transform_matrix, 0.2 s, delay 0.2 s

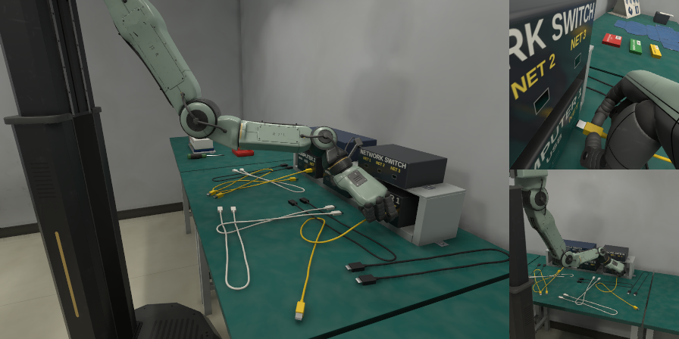R 741 -157 844, 41 9 -91, 25 -97 1, 1, tips 23 41 129, 25 69 131, 8 54 76, -14 52 67. Base. Camera 358 -837 1211, 6 95 -30, 100 -7 -2
matrix: 0.875 0.251 0.414 0.741 0.233 -0.968 0.093 -0.157 0.424 0.015 -0.905 0.844; gripper: 0.001; thumb: 0.023 0.041 0.129; index: 0.025 0.069 0.131; middle: 0.008 0.054 0.076; ring: -0.014 0.052 0.067
base: 0.000 0.000 0.000

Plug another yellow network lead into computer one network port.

matrix: 0.875 0.253 0.412 0.750 0.238 -0.967 0.088 -0.155 0.421 0.022 -0.907 0.844; gripper: 0.000; thumb: 0.025 0.050 0.125; index: 0.026 0.060 0.126; middle: 0.008 0.054 0.075; ring: -0.014 0.052 0.066
